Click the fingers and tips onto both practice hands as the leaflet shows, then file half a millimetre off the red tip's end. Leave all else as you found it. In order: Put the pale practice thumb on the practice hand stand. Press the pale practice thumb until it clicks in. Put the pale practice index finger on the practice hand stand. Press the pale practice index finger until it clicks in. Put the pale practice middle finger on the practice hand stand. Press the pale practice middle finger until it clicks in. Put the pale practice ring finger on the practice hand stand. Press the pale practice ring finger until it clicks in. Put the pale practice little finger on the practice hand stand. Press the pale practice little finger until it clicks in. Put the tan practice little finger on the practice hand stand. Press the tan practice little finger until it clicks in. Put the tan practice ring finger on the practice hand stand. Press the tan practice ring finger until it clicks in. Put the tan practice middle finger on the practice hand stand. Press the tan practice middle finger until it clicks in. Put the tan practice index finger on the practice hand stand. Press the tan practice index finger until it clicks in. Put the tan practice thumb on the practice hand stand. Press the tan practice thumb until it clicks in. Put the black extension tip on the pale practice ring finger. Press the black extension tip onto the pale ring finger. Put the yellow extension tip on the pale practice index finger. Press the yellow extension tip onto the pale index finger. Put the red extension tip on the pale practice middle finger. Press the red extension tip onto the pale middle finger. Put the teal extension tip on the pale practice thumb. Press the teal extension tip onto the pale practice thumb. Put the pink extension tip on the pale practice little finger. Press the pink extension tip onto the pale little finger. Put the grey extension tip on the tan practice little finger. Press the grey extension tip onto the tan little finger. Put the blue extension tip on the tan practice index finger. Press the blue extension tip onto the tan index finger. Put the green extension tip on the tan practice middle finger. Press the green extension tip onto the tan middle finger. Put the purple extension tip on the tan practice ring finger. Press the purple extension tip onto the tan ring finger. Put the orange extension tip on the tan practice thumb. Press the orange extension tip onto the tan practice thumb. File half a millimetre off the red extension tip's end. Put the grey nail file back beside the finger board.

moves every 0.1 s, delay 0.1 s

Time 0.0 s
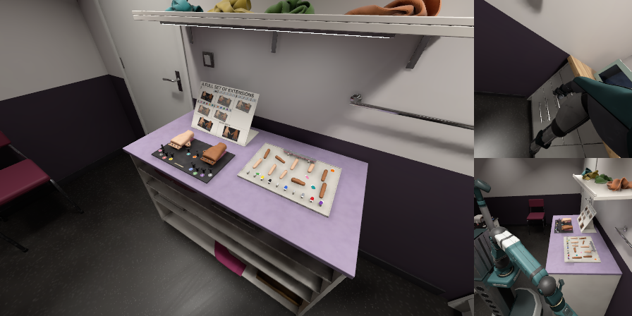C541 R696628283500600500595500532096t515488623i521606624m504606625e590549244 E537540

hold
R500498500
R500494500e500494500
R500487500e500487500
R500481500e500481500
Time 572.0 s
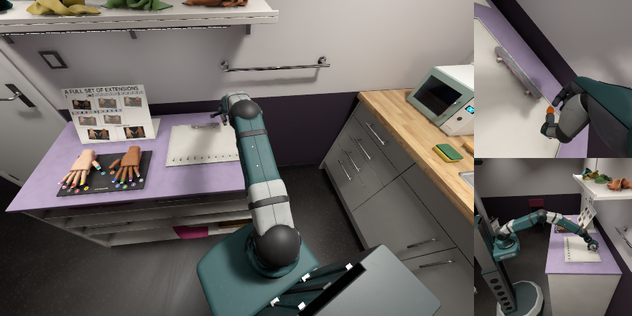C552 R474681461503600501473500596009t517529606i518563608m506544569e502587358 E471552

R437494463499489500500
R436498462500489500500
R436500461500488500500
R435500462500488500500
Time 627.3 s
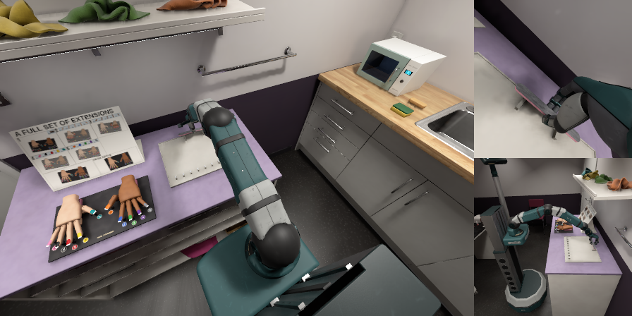C552 R434680447499600500457500590012t515532623i520559625m504559625e486585351 E471552

R534455485502494494500
R546468479504491490500
R556484474504488487500
R562495472504486485500
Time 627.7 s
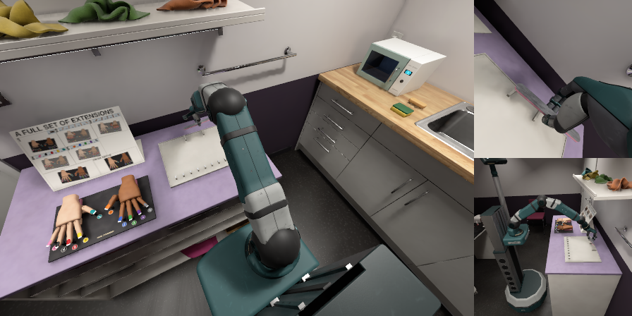C552 R447665441508600505450500587012t515532623i520559625m504559625e492570345 E471552

R565500471504486484500
R567502470504486484500
R567502470503486483500
R568502470503487483500
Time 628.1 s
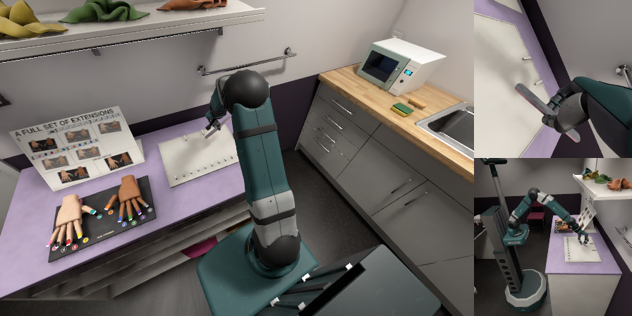C552 R475664429527595516434507575012t515532623i520559625m504559625e503556335 E471552

R569503471502488483500
R570503471501488483500
R570503471501489483500
R570503471500490483500
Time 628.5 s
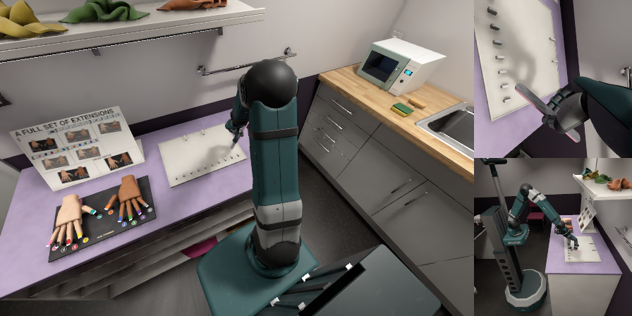C552 R503664417545585526425521562012t515532623i520559625m504559625e512548327 E471552

R571502471500491483500
R571502471499492483500
R572503471498492483500
R572503471497493483500
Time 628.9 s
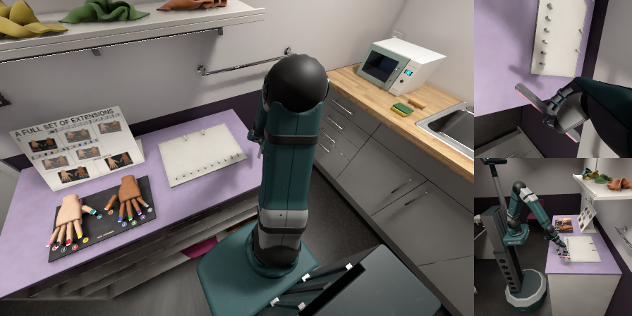C552 R532664404560572534424539552012t515532623i520559625m504559625e521544320 E471552

R572503471496494484500t502524491
R573502470495495484500
R573502470494495484500
R573502470493495484500
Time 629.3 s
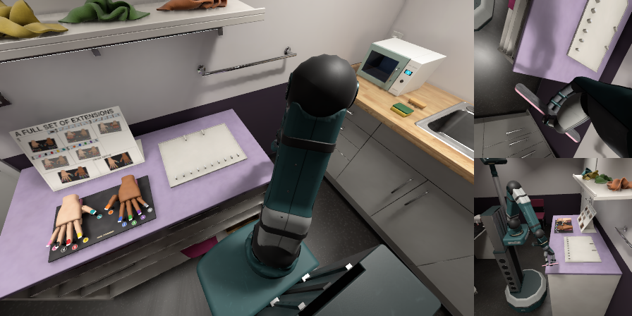C552 R565665391573557538432561541012t515532623i520559625m504559625e532542315 E471552

R573503469492495485500
R574502469492495486500
R574502469491495486500
R573502468490495487500
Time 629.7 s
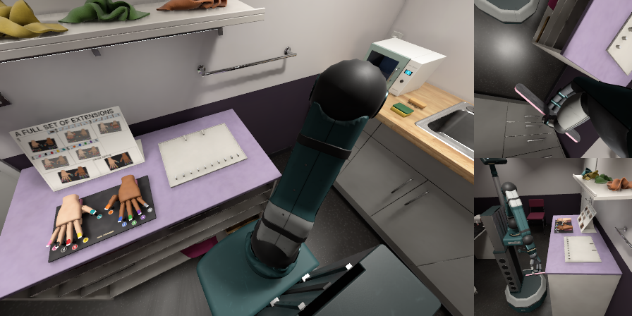C552 R590665381580546538442576530012t515532623i520559625m504559625e539543314 E471552

R572501468490495488500
R570501469490495489500
R565501471490495491500
R554501475492497493500
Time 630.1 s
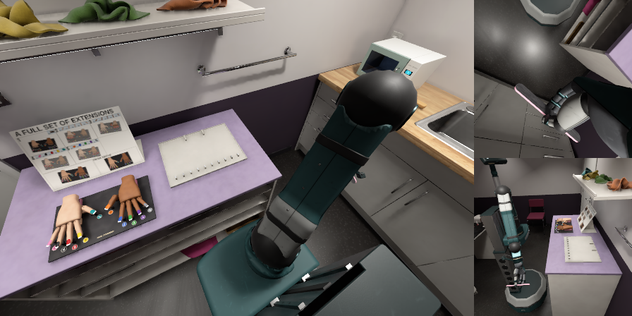C552 R619665369584537539455588513012t515532623i520559625m504559625e551547312 E471552

R541501480495500496500
R528500486
R517500491499501499500
R509500495
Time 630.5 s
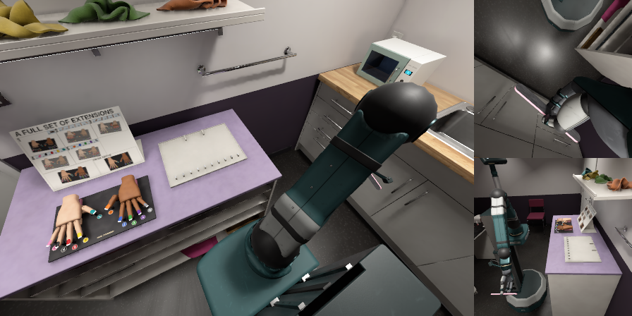C552 R637665361585535538460592505012t515532623i520559625m504559625e559550311 E471552

hold
hold
R501500499500500500500
hold
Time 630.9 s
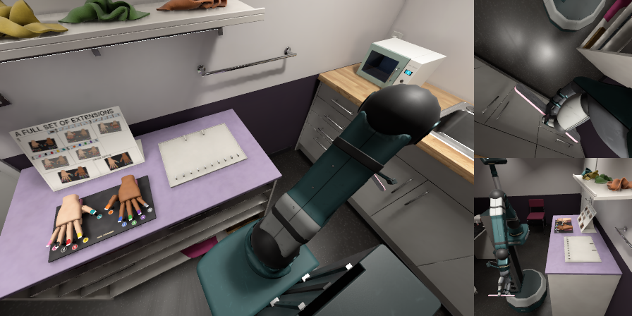C552 R639665360586535537461592505012t515532623i520559625m504559625e560550310 E471552

R500500500
R499500501
B500500505
B500500512
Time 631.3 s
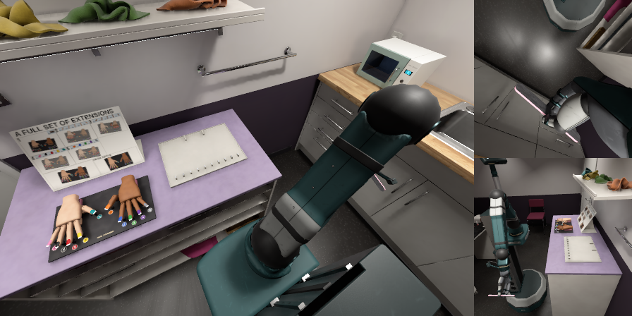C552 R639665360586535538461592505012t515532623i520559625m504559625e560550310 E471552

R500500500 B500500519
B500500525
B500500531
R499500501 B500500537
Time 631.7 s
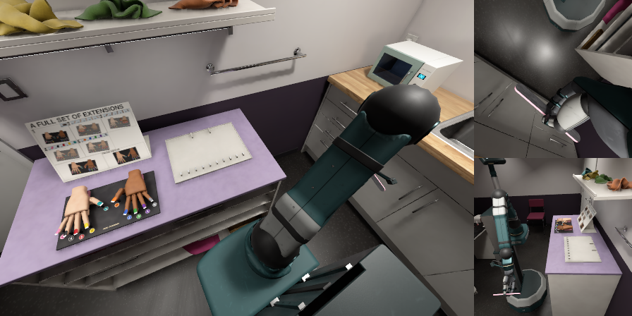C552 R639665360586535538461592505012t515532623i520559625m504559625e560550310 E471552

B500500543
B500500548
B500500553
B500500558
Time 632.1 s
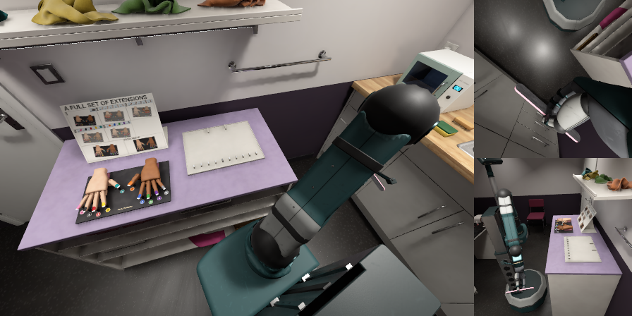C552 R639665360586535538461592505012t515532623i520559625m504559625e561550310 E471552

B500500562
B500500567
B500500571
B500500574
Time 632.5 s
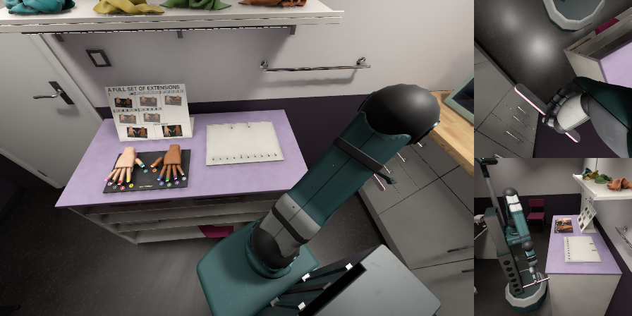C552 R639665360586535538461592505012t515532623i520559625m504559625e561550310 E471552

B500500577
R499500501 B500500580
B500500582
B500500583
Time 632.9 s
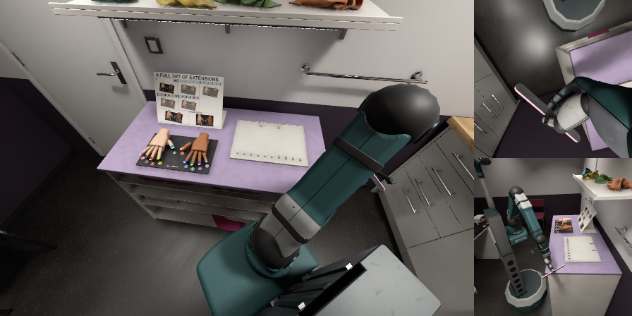C552 R638665360586535538461592505012t515532623i520559625m504559625e561550309 E471552

B500500584
Rt501525491 B500500585
B500500586
B500500586
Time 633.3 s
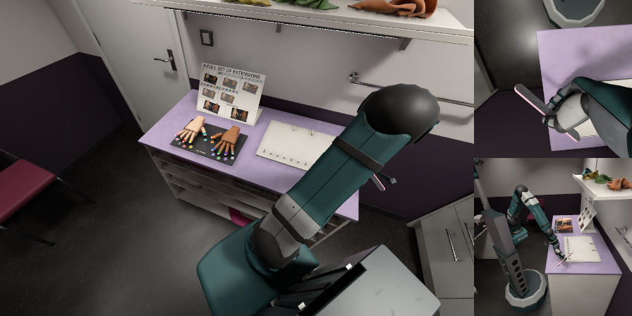C552 R638665360586535538461592505012t514532624i520559625m504559625e561550309 E471552

B500500586
B500500585
B500500583
B500500581
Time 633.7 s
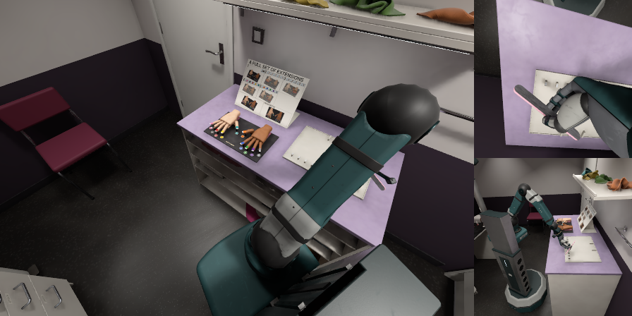C552 R638665360586535538461592505013t514532624i520558625m504559625e560550311 E471552

B500500578
B500500575
B500500571
R500500500 B500500568
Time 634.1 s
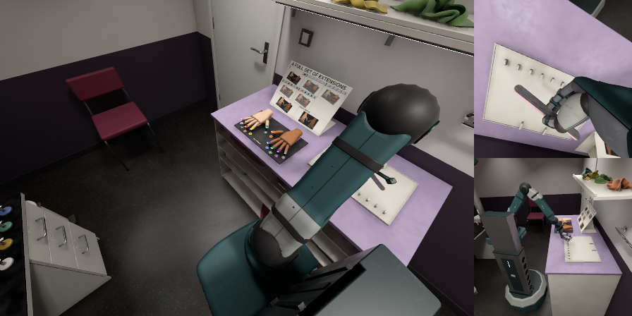C552 R638665360586535538461592505013t514532624i520558625m504559625e561550310 E471552

B500500564
B500500559
Rt504525490i500484493 B500500554
B500500549
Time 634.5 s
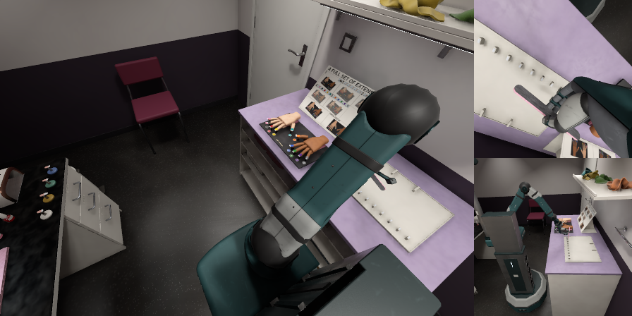C552 R639665360586535538461592505013t514532624i520558625m504559625e561550310 E471552

R500499500 B500500544
B500500539
R500500500i498485494 B500500533
B500500527
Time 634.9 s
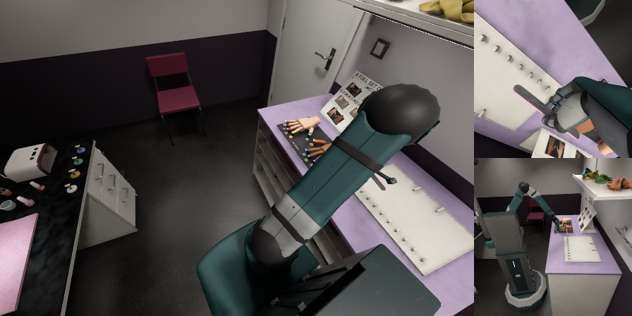C552 R639665360586535538461592505012t514532624i522558625m504560625e560550310 E471552

R500500500 B500500520
R500500499 B500500514
R501500499 B500500508
B502500502
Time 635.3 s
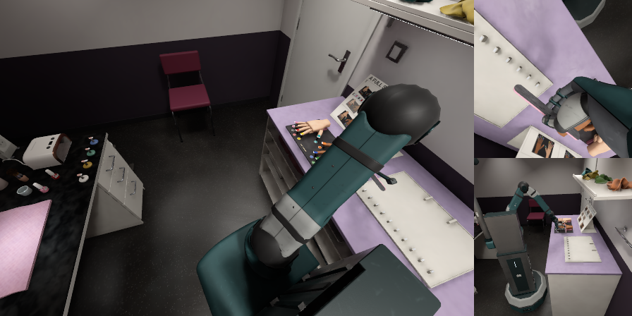C552 R639665360586535538461592505012t515532624i522559625m504560625e560550310 E471552

R500500500 B507500500
B515500499
B524500500
B532500500
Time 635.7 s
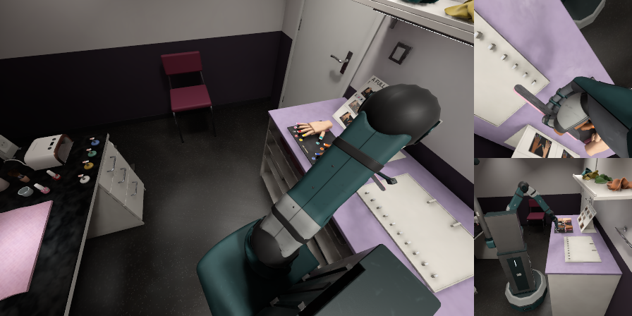C552 R639665360586535538461592505012t515532624i522559625m504560625e560550310 E471552

B539500500
B546500500
B553500500
B559500500
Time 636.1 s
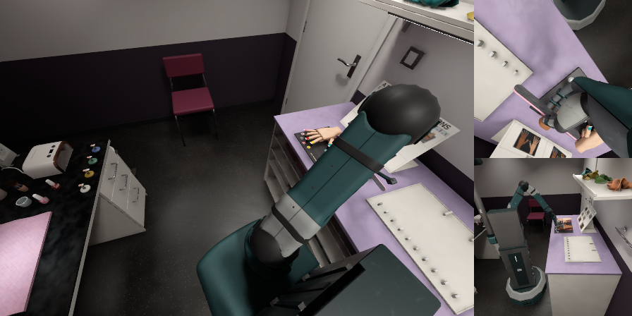C552 R639665360586535538461592505012t515532624i522559625m504560625e560550311 E471552

B563500500
B567500500
Rt504525490m500490495 B569500500
B571500500
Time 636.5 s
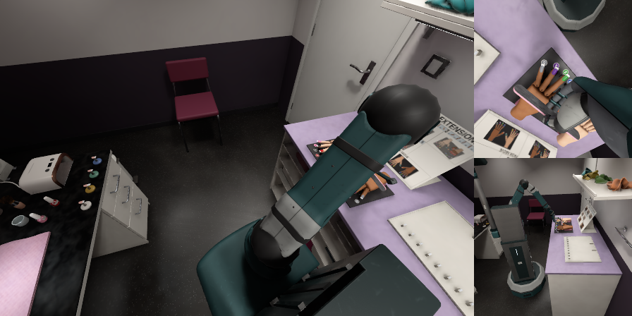C552 R639665360586535538461592505012t515532624i522559625m504560625e560550310 E471552

B571500500
B571500500
B569500500
B566500501
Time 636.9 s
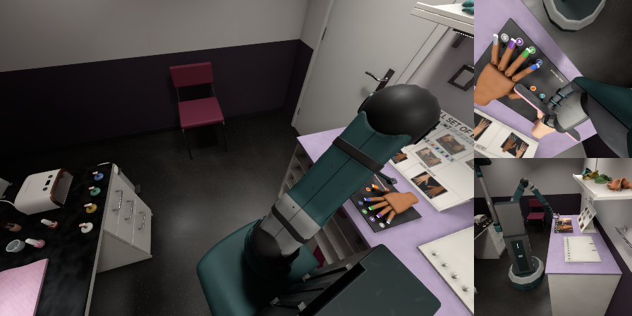C552 R639665360586535538461592505012t515532624i522559625m504559625e562550307 E471552

B562500501
B558500500
B553500500
B546500500
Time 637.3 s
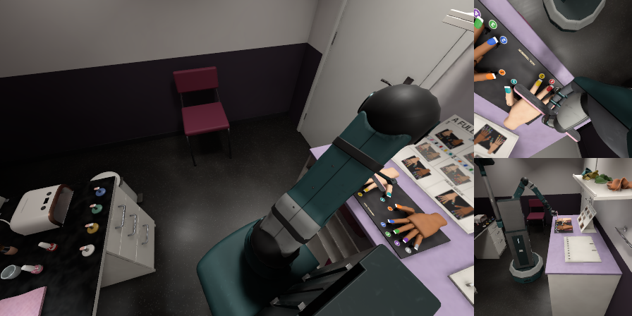C552 R639665360586535537461592505012t515532624i522559625m504559625e561550308 E471552

B539500500
B531500500
B523500500
B515500500
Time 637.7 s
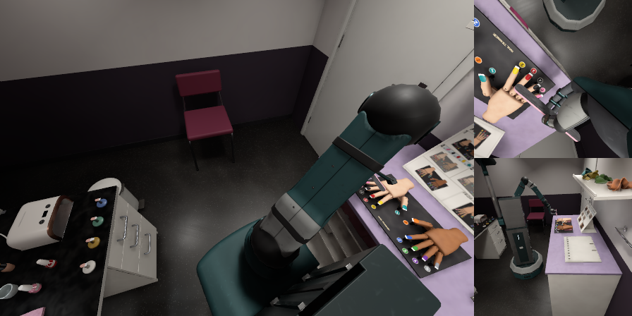C552 R639665360586535537461592505012t515532624i522559625m504559625e561550309 E471552

B507500499
B501500491
B499500475
B500500457
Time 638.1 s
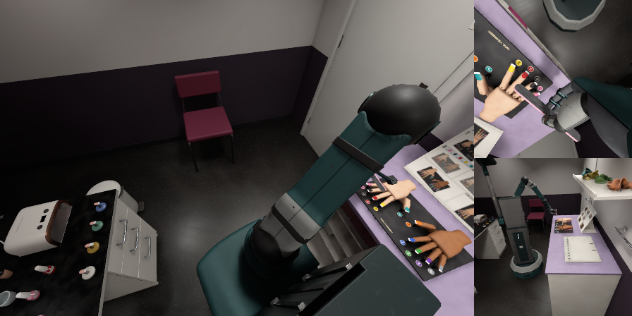C552 R639665360586535537461592505012t515532624i522559625m504559625e560550311 E471552

R500500500 B500500444
B500500439
R501500499 B500500441
B500500452
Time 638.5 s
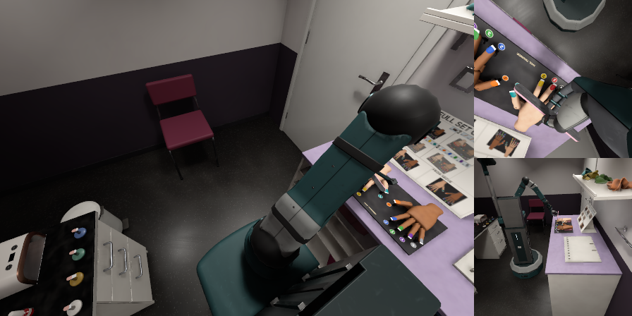C552 R639665360586535537461592505012t515532624i522559625m504559625e560550310 E471552

B500500468
hold
R499500501
hold
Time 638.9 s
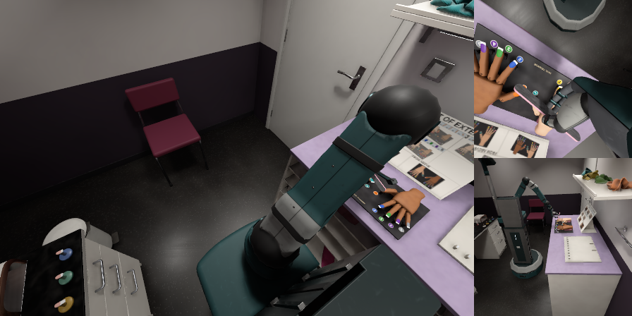C552 R639665360586535538461592505012t515532624i522559625m504559625e560550310 E471552

hold
hold
hold
E491500
E469500
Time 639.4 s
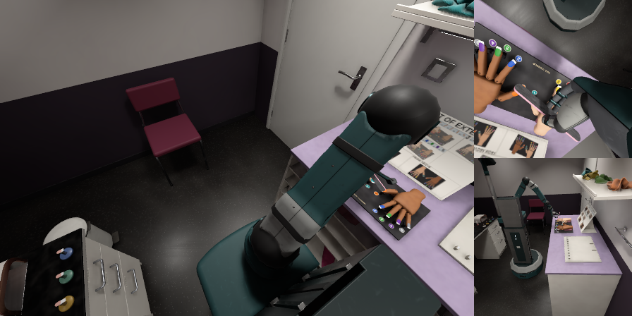C552 R639665360586535538461592505012t515532624i522559625m504559625e560550310 E471552

E437500
E404500
E376500
E359500
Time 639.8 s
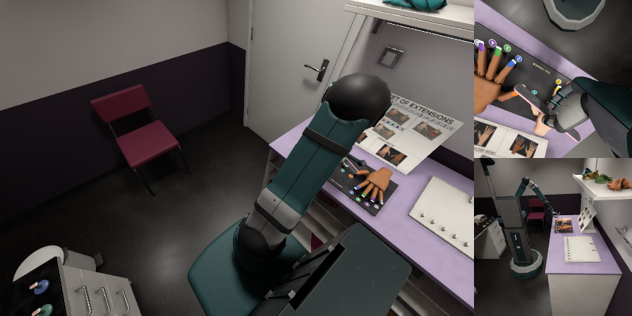C552 R598665394572535560461592494012t515532624i522559625m504559625e536550325 E454552

E353500
E361500
E380500
E410500
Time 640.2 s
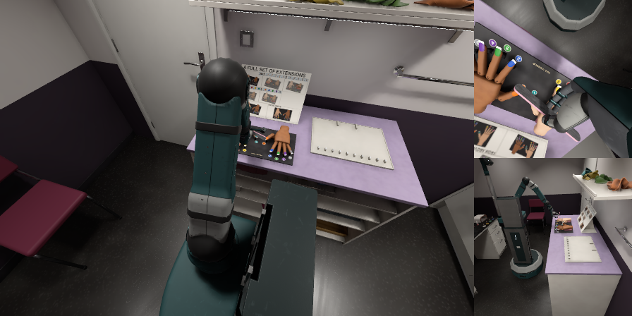C552 R500665424531535589470592474012t515532624i522559625m504559625e483550332 E423552

E446500
hold
hold
hold
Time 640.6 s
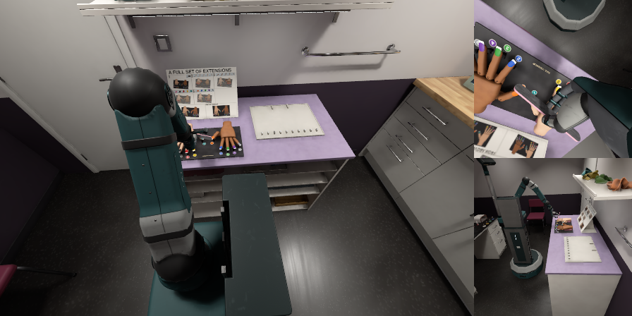C552 R442665416502535594479592466012t515532624i522559625m504559625e454550323 E405552

hold
hold
hold
R497503491500498500500
R493508480500497499500
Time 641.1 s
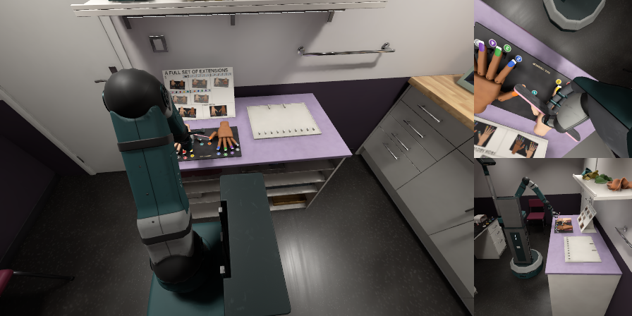C552 R440666415501535594480592466012t515532624i522559625m504559625e453550323 E405552

R490513470500495499500
R489517466500494499500
R490520471500494499500
R492521478500496499500
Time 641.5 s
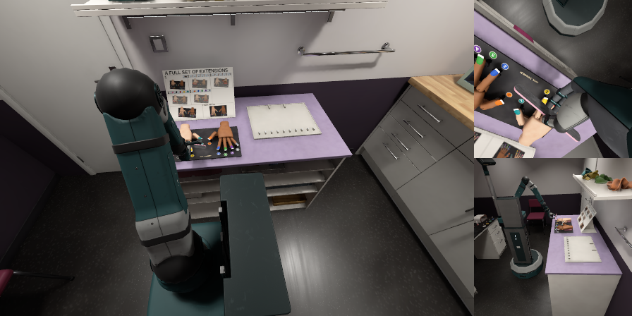C552 R435673401494535594485592465012t515532624i522559625m504559625e450550322 E405552

R495517486500497500500
R497512492
R498506496
hold
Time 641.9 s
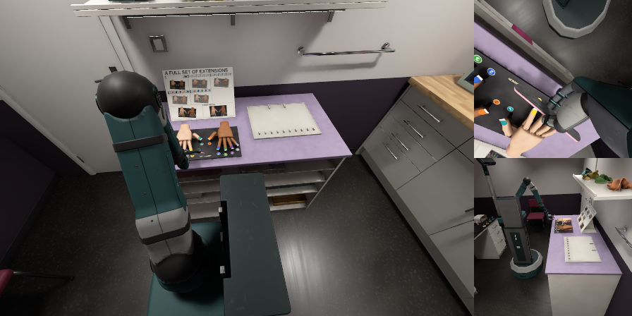C552 R434678397492534594486592465012t516532624i522559625m504559625e449552324 E405552

Ri498483493m500492496
hold
hold
hold
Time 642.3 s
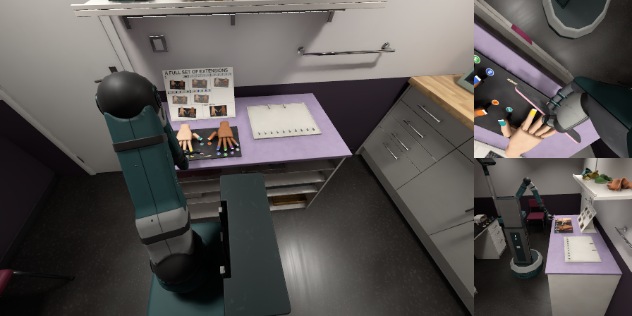C552 R434678397491535593486592465012t516532624i520559625m503559625e448552324 E405552

hold
R495503498500499500500
R488507497500498500500
R483513497500497501500
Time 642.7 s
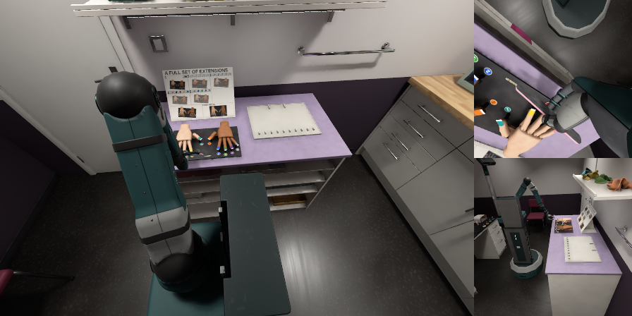C552 R431680396490535593486592464012t516532624i520559625m503559625e447553325 E405552

R481515498500497501500
R486513499t502525490
R492509501
R496504501
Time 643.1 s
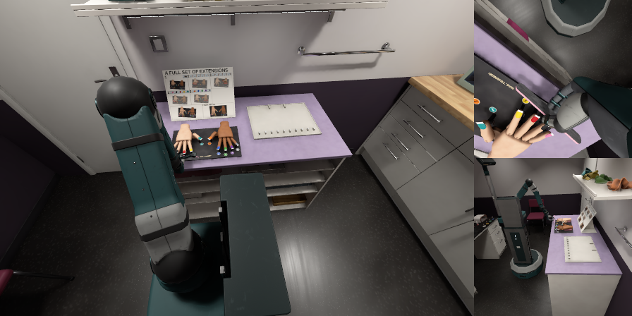C552 R426685396487535593486592464012t516532624i520559625m503559625e444556328 E405552

R498501500500500500500
hold
R500500500
hold
Rt501525490
hold
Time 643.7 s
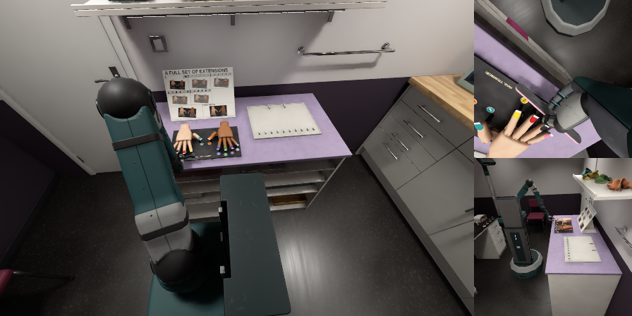C552 R425686396487535593486592464012t515532624i520559625m503559625e443557329 E405552

hold
hold
R503501505500501500500
R505501510500502500500
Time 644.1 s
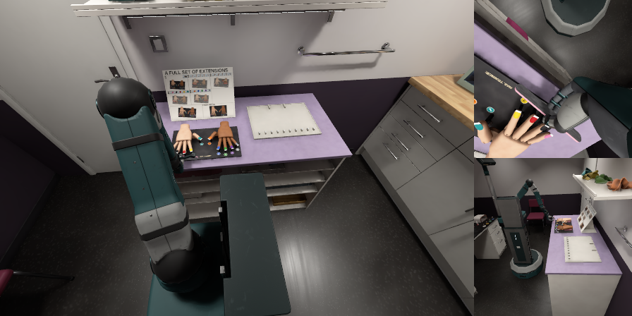C552 R425686396487535593486592464012t514532624i520559625m503559625e443557329 E405552

R506501512500502500500
R506501512500502500500
R503501509
R500500507
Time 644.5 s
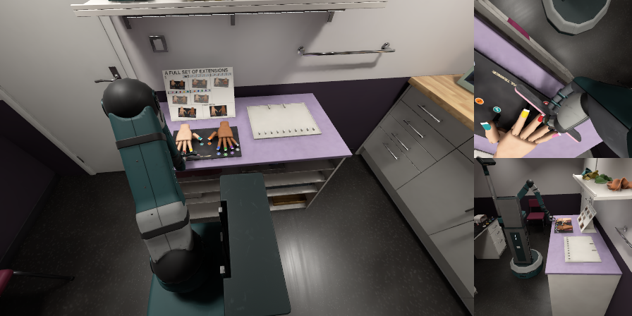C552 R428686401490535593485592464012t514532624i520559625m503559625e444559331 E405552

R495499504500499500500
R490498501500498500500
R488498500500498500500
R490498500500498500500
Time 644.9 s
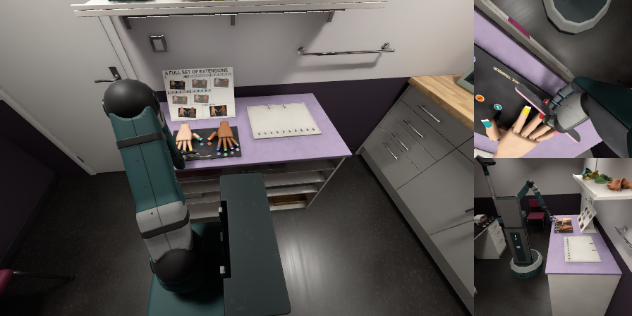C552 R425686403488535593485592464012t514532624i520559625m503559625e443559331 E405552

R497499501
R504501501500501500500
R509502501500502500500
R512503501500503500500
